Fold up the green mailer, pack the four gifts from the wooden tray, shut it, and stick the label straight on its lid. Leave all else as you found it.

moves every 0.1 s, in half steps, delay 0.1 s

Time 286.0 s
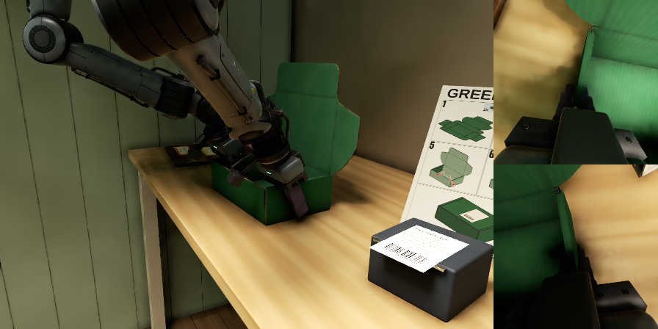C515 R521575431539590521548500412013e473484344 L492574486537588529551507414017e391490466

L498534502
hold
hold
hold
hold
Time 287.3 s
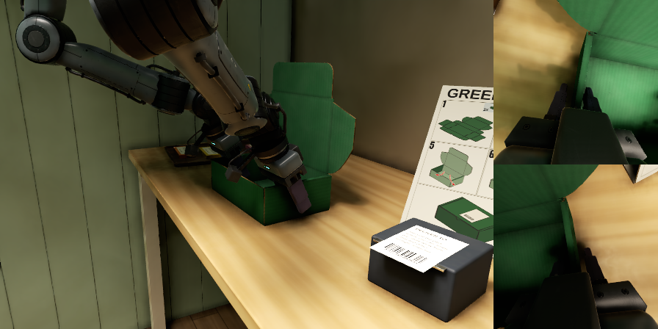C515 R520568431541588522548500412034e473484338 L490568485541588523548500412034e384489466

R467412465 L455410486
R480412458 L453410506500500500500
R505420446498500504500 L455420534498500504500
R524430434495500508500 L457430558495500508500
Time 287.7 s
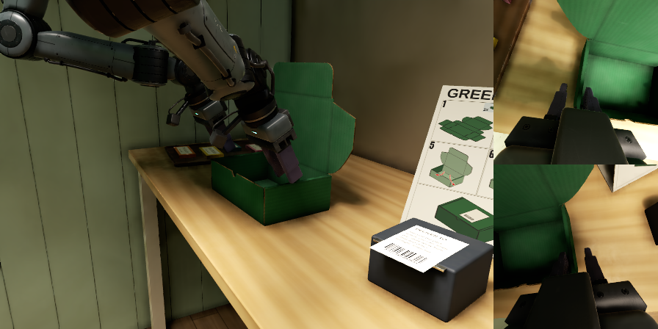C515 R515549421540589522548500412034e470479324 L480549486541589522547500412034e371486469

R537436429495500508500 L457436570495500508500
R536444431495500508500e431508490 L460444569497500508500
R522466452 L474466544
R510488481 L493488515
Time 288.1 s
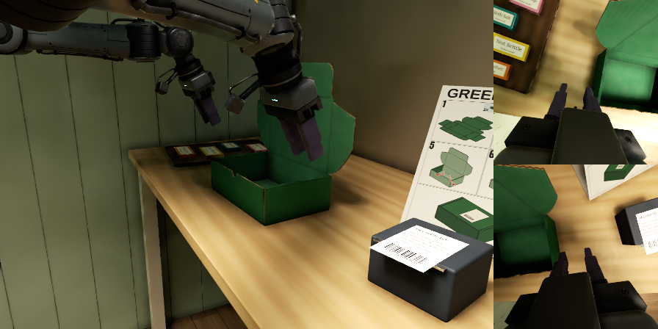C515 R522537407536591520548500412034e457479320 L472538499536591519547500412034e365484469

R502500496
hold
hold
hold
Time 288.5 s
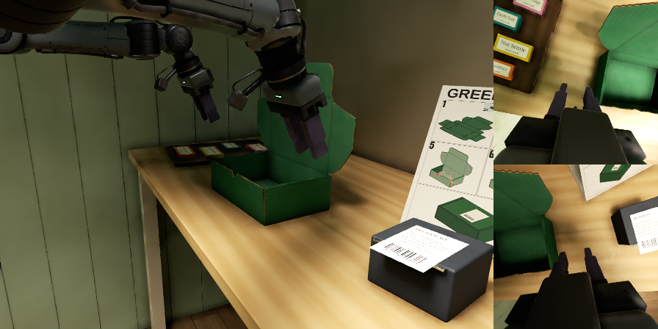C515 R522537407536591519548500412034e457479320 L472537499536591520547500412034e365484469

hold
L502500500
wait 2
L500502500
hold
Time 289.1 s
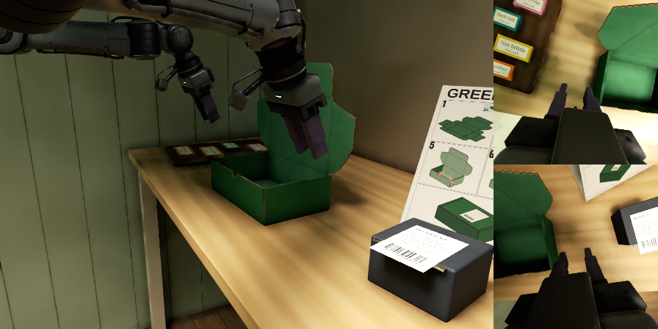C515 R522537407536591519548500412034e457479320 L472538499536591520547500412034e365484470

B503499500
B514494500
B528487500
B539483501
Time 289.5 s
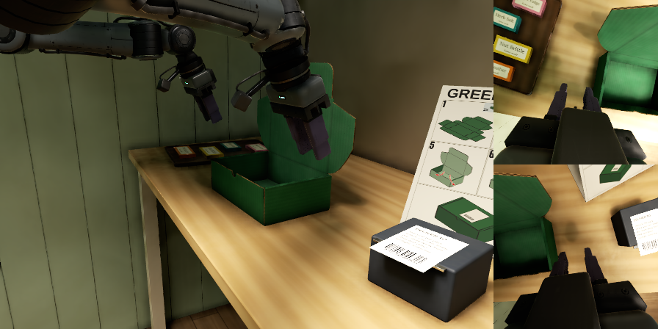C515 R528538407536591519548500412034e463479320 L478538499536591520547501412034e371484469

B541482501
B533485500
B519492500
L492502499
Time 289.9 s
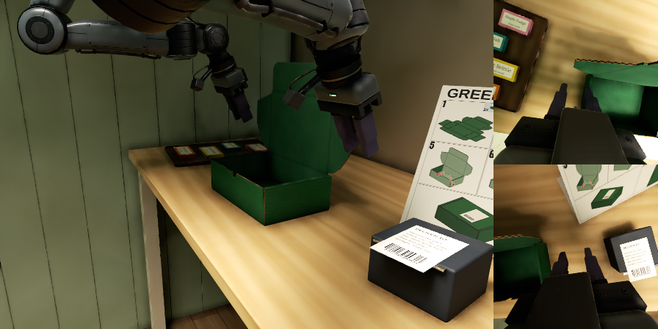C515 R545537407536591519548500412034e479479321 L495537500536591520548500412034e387484470

hold
hold
hold
hold
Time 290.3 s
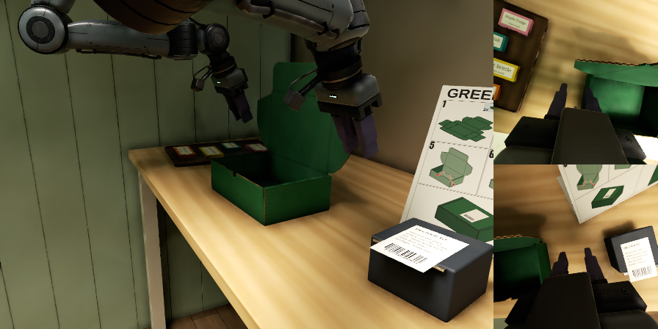C515 R544537408536591519548500412034e479479321 L494538500536591520548500412034e387484470

hold
hold
hold
L475512534
L449526570
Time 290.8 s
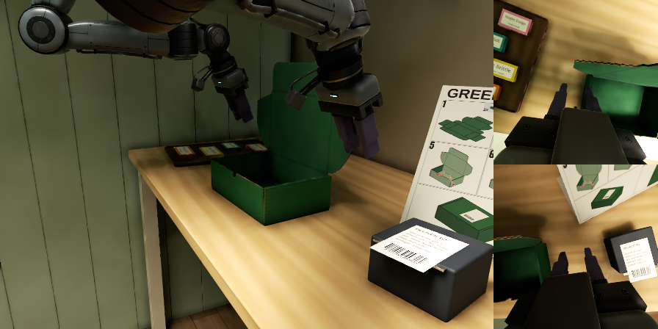C515 R544537408536591519548500412034e479479321 L494538501536591520547500412034e386484466

L435534576498496500500
L439530571498490500540
L451524558496478502540
L462518547496468504540
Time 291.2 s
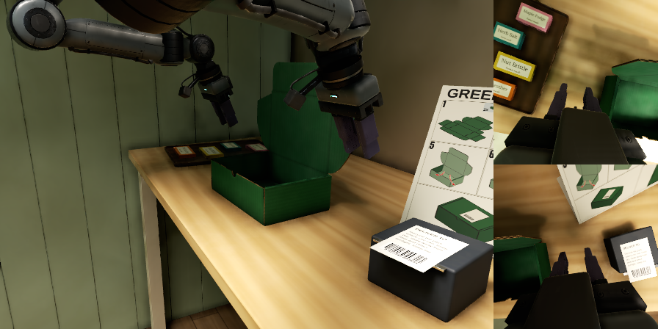C515 R544537408536591519548500412034e479479321 L480544517535592521553499415034e391482450

L466516541494464503540
L466518541494464503540
L466516541494464501531
L466516541494464501500
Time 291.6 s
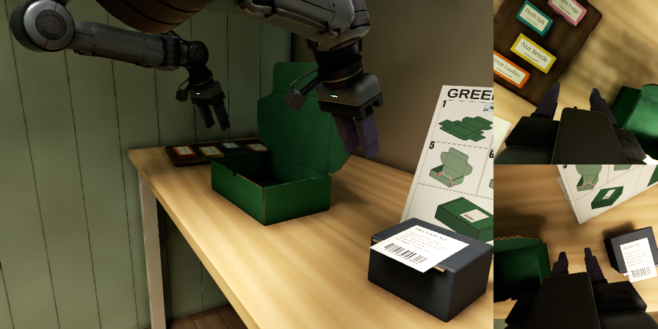C515 R544537408536591519548500412034e479479321 L473548526527593524573497432074e395483450

L466516541494464503500
L466516541494462503500
L466516541496462504500
L466516539494464503500
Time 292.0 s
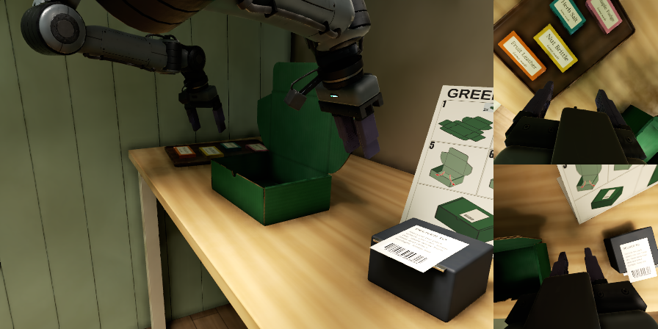C515 R544537408536591520548500412034e479479321 L465552535518595526590495456083e400485452

L464514539494464503500
L466516539494464503500
L466516541494464503500
L466516539494464503500
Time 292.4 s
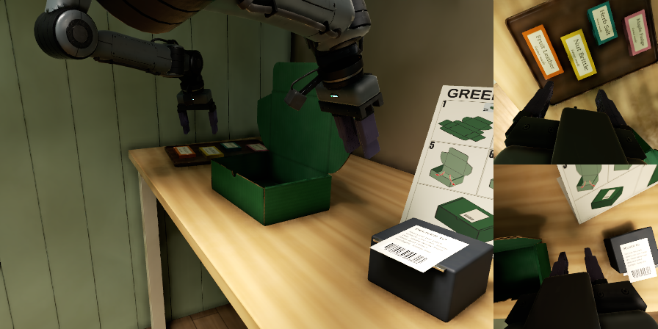C515 R544537408536591519548500412034e479479321 L458556544508597524598496482083e405487457

L466516539494464503500
L464516539494464503500
L466514539496464502500
L467516537496466502500
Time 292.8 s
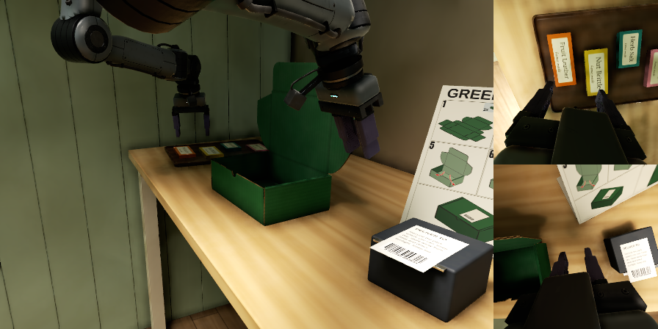C515 R544537408536591520548500412034e479479321 L450559553500598521599498510083e410489464

L462518543494470503500
L460518547496474504500
L475510532498486502500
hold
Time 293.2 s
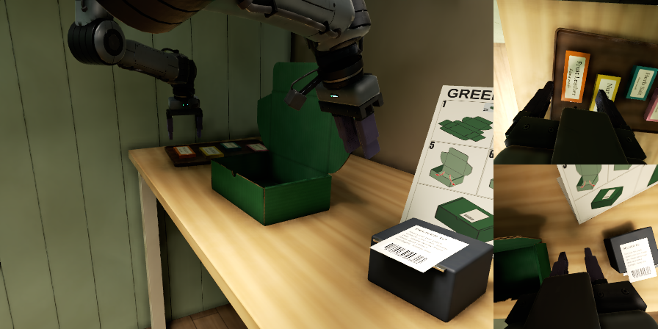C515 R544537408536591520548500412034e479479321 L442563562494598517595500531083e414490471

L500502498
hold
hold
hold
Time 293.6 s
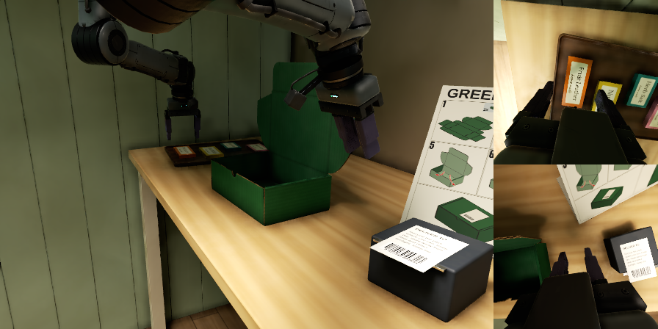C515 R544537408536591519548500412034e479479321 L442563562494598516595500532083e414490472

hold
L498498500
hold
L500500500
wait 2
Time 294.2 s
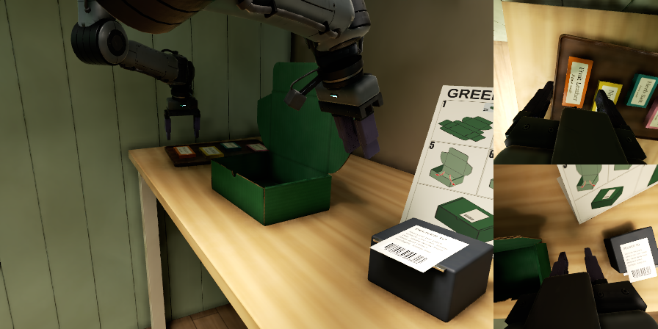C515 R544537408536591519548500412034e479479321 L442563562494598516595500531083e414490471

L502532500500500500497
L506562501
L506558499
L502538500
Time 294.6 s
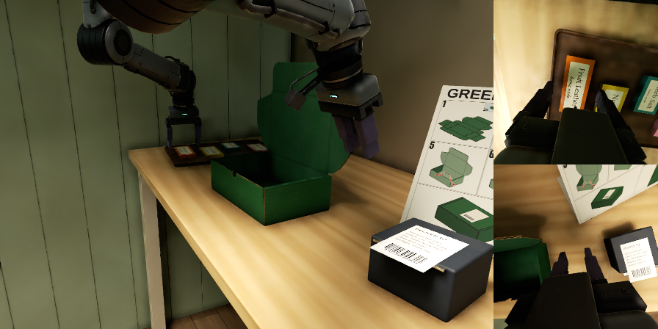C515 R544537408536591519548500412034e479479321 L443573562494599516595500531080e417490473

L498520500500500500497
hold
L500498500500500498497
hold
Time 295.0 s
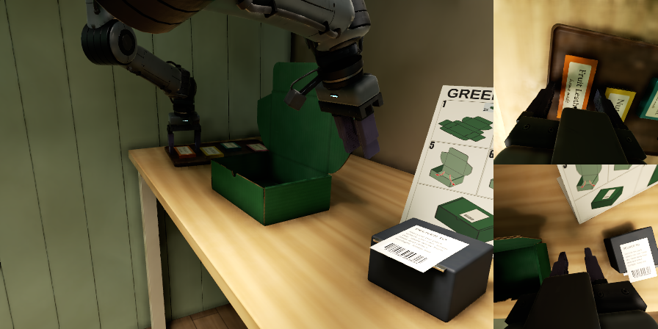C515 R544537408536591519548500412034e479479321 L443575562495599516595500531074e418490474

L500500500500500500497
hold
L500500500500500500497
hold
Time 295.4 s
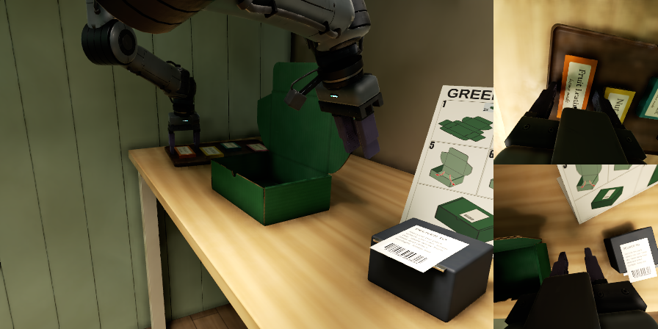C515 R544537408536591519548500412034e479479321 L443575562495599516595500531068e418490473

L500500500500500500497
hold
L500500500500500500497
hold
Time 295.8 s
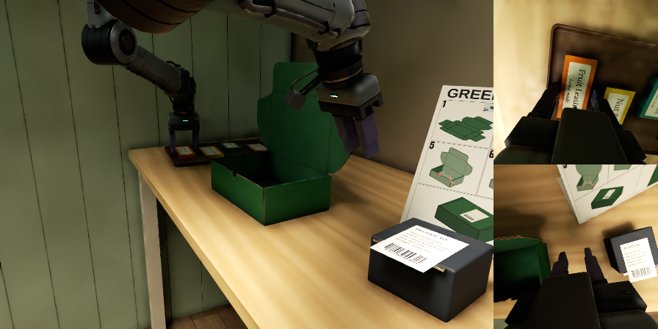C515 R544537408536591519548500412034e479479321 L443575562495599516595500531062e418490473

L500500500500500500497
hold
L500500500500500500497
hold
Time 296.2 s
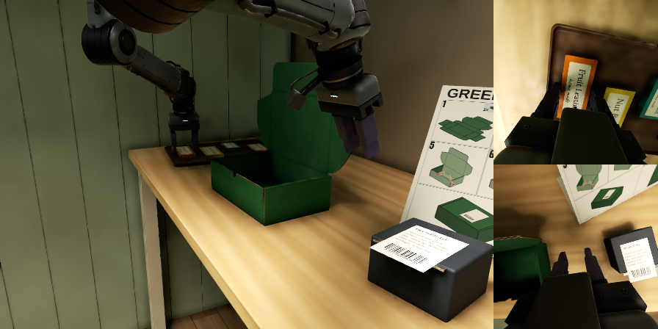C515 R544537408536591519548500412034e479479321 L443575562495599516595500531056e418490473

L500500500500500500497
hold
L500500500500500500497
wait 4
L502456496500504500500
L507416489500508500500
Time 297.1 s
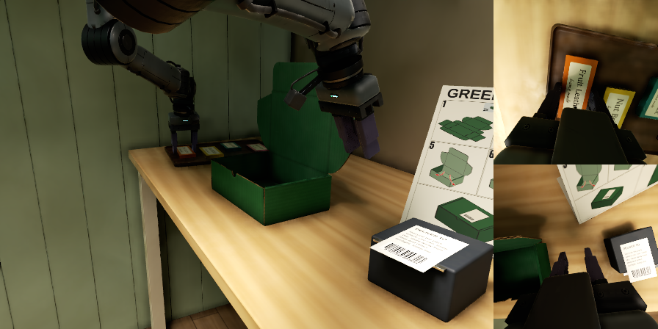C515 R544537408536591519548500412034e479479321 L443571562495599516595500530054e417490472

L514416475500520500500
L524438462500532500500
L533462449500538500500
L539478441500538500500
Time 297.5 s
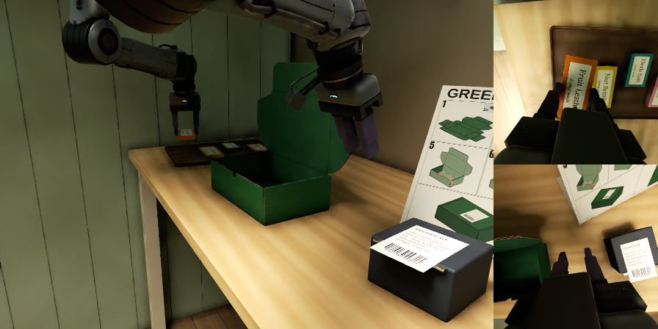C515 R544537408536591519548500412034e479479321 L448557554499598518600500510054e409489465

L540490435500538500500
L540496435500538500500
L540498435500536500500
L542498436500538500500
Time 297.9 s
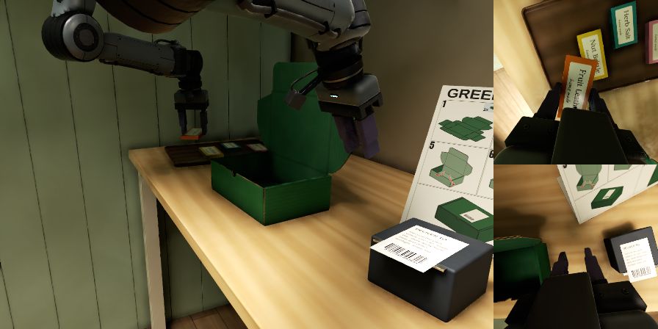C515 R544537408536591519548500412034e479479321 L457556540503598518598500481054e402487458

L542498436498538500500
L540496435498536500500
L540496433500538500500
L540498435500538500500
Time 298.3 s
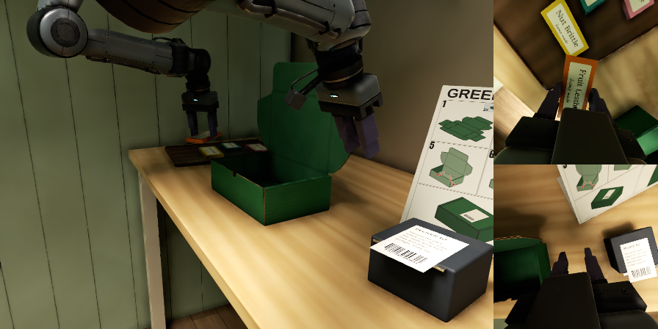C515 R544537408536591519548500412034e479479321 L466555525508598516588500453054e395485457

L540498435500536500500
L540496435500536500500
L540496433498538500500
L540498433498538500500
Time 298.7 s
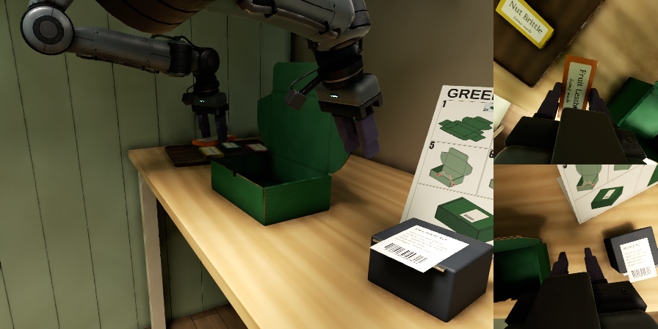C515 R544537408536591519548500412034e479479321 L475554511512598513572501430054e390484461

L540498433500538500500
L540498435500536500500
L545496430498528498500
L551496420498520498500
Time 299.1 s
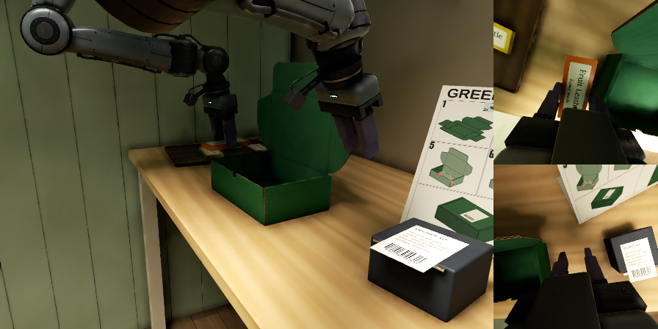C515 R544537408536591519548500412034e479479321 L484554496515598509551500414054e389485469

L554496413500512500500
L556496411
L555496409
L550496412
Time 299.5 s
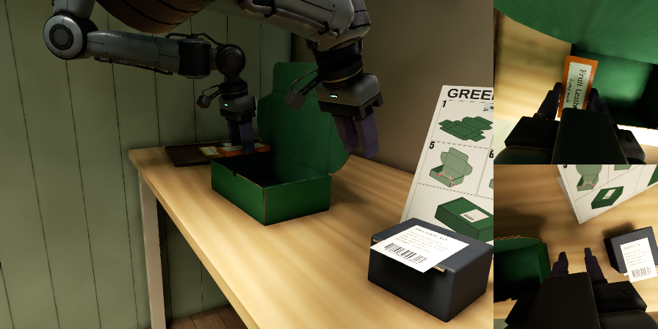C515 R544537408536591519548500412034e479479321 L496553476515598509547501412054e399488482

L531498445
hold
hold
hold
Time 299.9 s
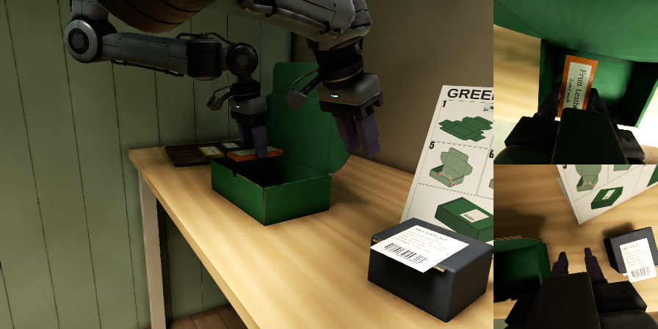C515 R544537408536591519548500412034e479479321 L500553469515598509547500412054e405488483

L500540498
L500580498
L496590496500498500500
L498580500
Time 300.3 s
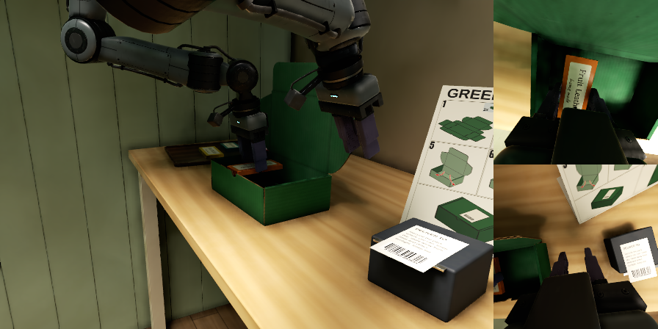C515 R544537408536591519548500412034e479479321 L500567468515599508547500412054e406489476

L500560502
L500538500500500500516
L500516500
hold
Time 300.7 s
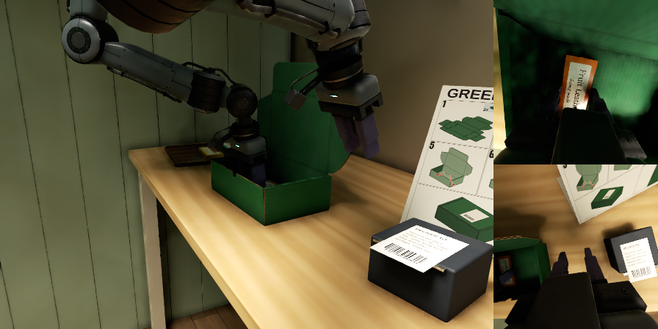C515 R544537408536591519548500412034e479479321 L500576468515598509548500412057e408489473

hold
hold
L500500500
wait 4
L500456500
L498410504
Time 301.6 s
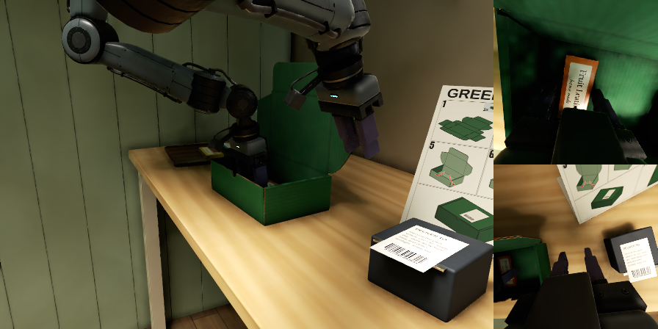C515 R544537408536591519548500412034e479479321 L500575469515599509548501412070e407489474

L490398519
L481410534500498500515
L469434551500492500500
L460460567500484500500
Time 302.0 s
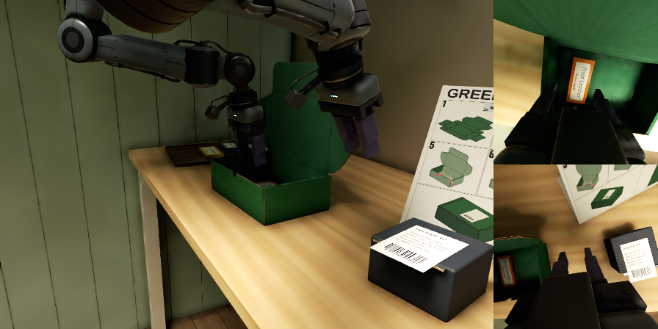C515 R544537408536591520548500412034e479479321 L497554474516598509549500413070e399487481

L457482570500476500500
L460494569500468500500
L462500567500464500500
L462502567500462500500
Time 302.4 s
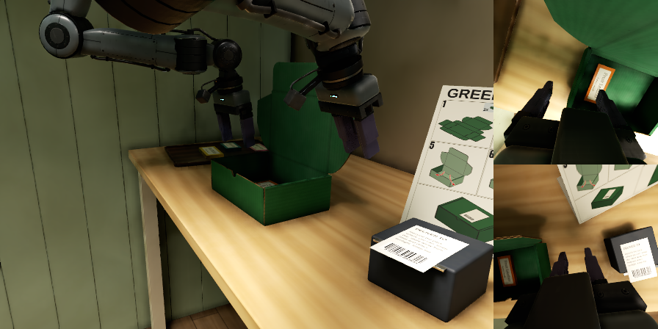C515 R544537408536591520548500412034e479479321 L488550489514598511565499424085e391486477

L462504567500462500500
L464502567502464502500
L464502567502464502500
L464504569502464500500
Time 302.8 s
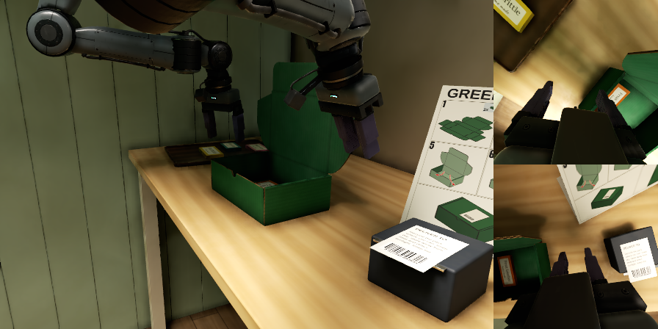C515 R544537408536591519548500412034e479479321 L479551504509599514584500445085e389485472

L466506567500464500500
L470508568500464500500
L476510570500464500500
L477512572502464500500
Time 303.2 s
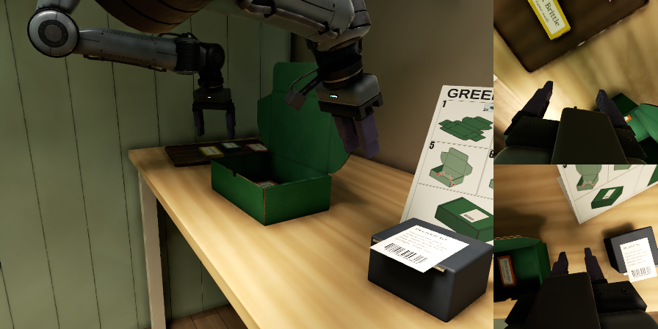C515 R544537408536591519548500412034e479479321 L472553519505599516596500471085e394486465

L480516570502464500500
L484516571502464500500
L488518571500464500500
L489520573500464500500
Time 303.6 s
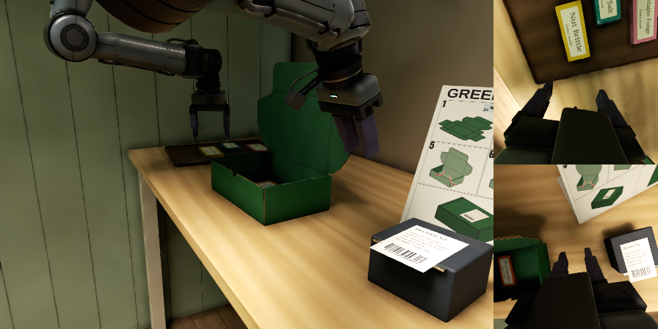C515 R544537408536591519548500412034e479479321 L468556535501598517600500498085e404489467

L489520571500464500500
L489520573502466500500
L491522577502472500500
L491520577500480500500
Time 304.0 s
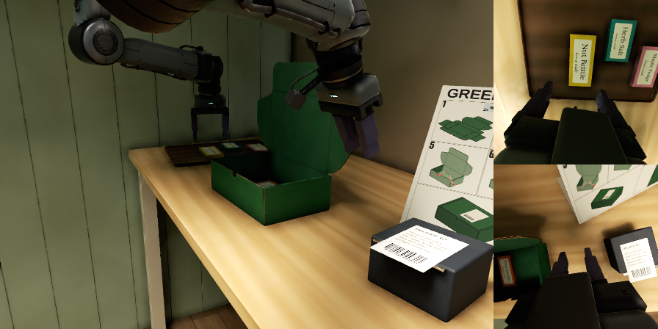C515 R544537408536591519548500412034e479479321 L466561551496598517597500525085e416490475

L493512550500490500500
hold
hold
hold
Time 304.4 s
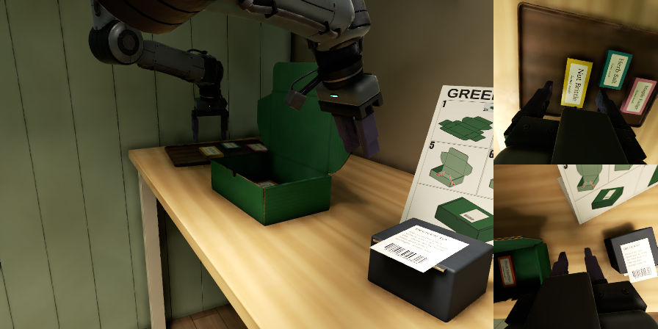C515 R544537408536591519548500412034e479479321 L465563559495599516595500531085e420490478

L504532500500500500497
L506562501
L504558496
L500536498
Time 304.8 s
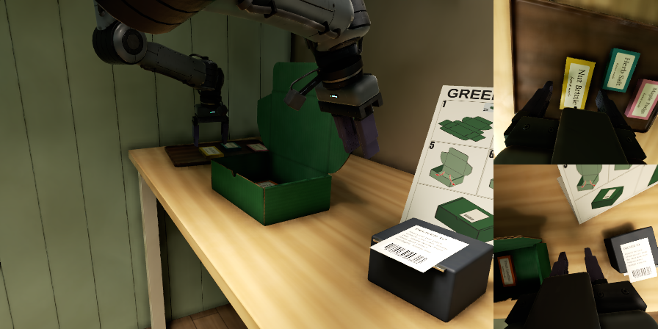C515 R544537408536591519548500412034e479479321 L466572559495599516595500531082e424490479

L498518502502500500497
hold
L502500500500500500497
hold
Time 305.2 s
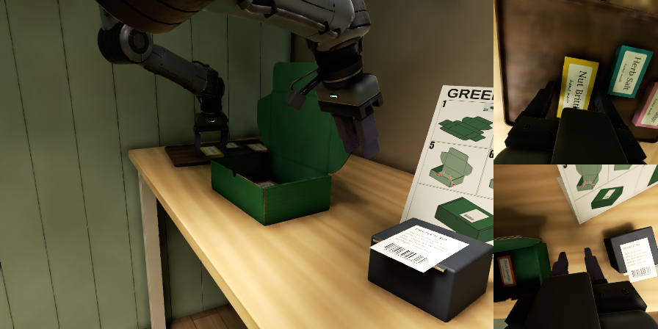C515 R544537408536591519548500412034e479479321 L466575559495598517595500531076e425490479

L500500500500500500497
hold
L500500500500500500497
hold
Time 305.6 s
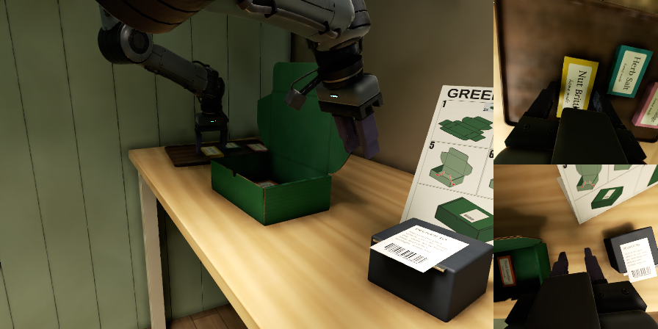C515 R544537408536591519548500412034e479479321 L466575559495598517595500531070e425490479

L500500500500500500497
hold
L500500500500500500497
hold
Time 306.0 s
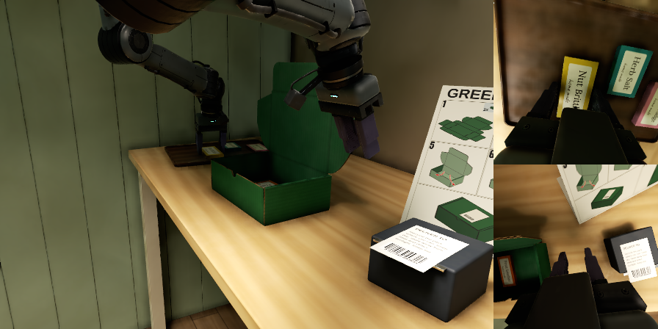C515 R544537408536591519548500412034e479479321 L466575559495598517595500531064e425490479

L500500500500500500497
hold
L500500500500500500497
hold
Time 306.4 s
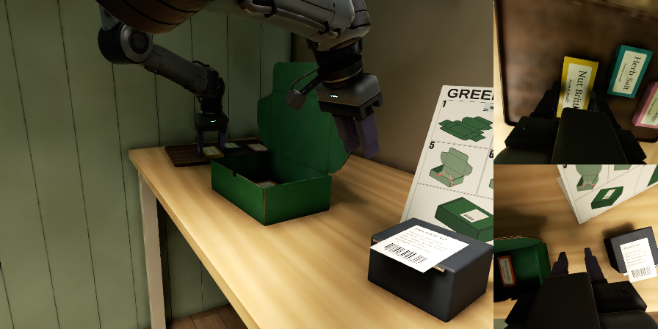C515 R544537408536591519548500412034e479479321 L466575559495598517595500531058e425490479

L500500500500500500497
hold
hold
L500500500500500500497
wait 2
L500456496e472502495
L501416488500504500500
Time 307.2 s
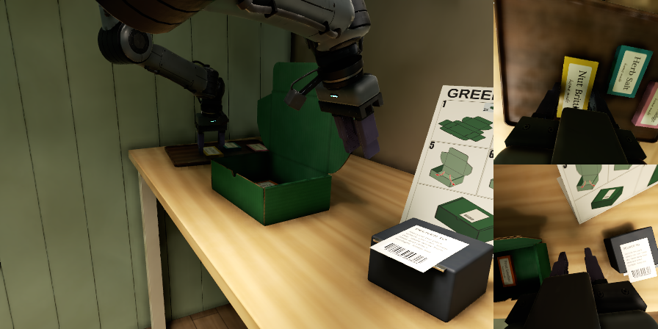C515 R544537408536591519548500412034e479479321 L466572559495598517595500531057e423490478

L501414472500518500500
L506432454500530500500
L508454436498536500500
L509470426498536500500
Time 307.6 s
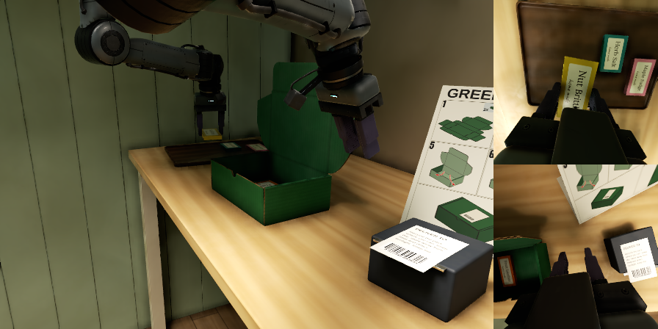C515 R544537408536591519548500412034e479479321 L467556550498598517599500512057e411490473

L509482421500536500500
L509488421500536500500
L511492421500536500500
L515492421500536500500
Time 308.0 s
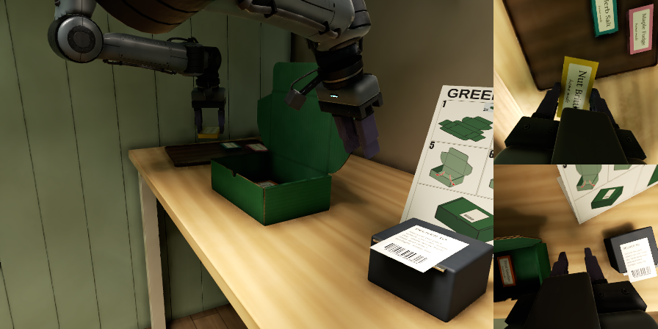C515 R544537408536591519548500412034e479479321 L469553532503598517599500485057e399488466

L519492421500536500500
L523494424500534500500
L527496426498534500500
L533498427498536500500
